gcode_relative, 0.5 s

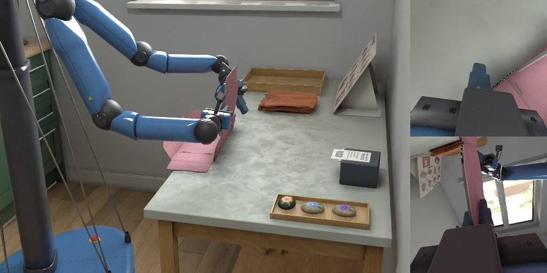R 590 -181 922, 42 91 -3, -90 42 9, 7. L 716 68 831, 31 -67 -67, -91 -41 0, 0. Base. Camera 269 -1942 1530, 13 92 -37, 99 -15 -3

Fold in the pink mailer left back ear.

T1 G91 G1 X0.0 Y0.0 Z0.0 A0.0 B0.0 C0.0 S0.5
T2 G91 G1 X-36.1 Y1.8 Z-13.0 A3.0 B1.9 C8.9 S0.0
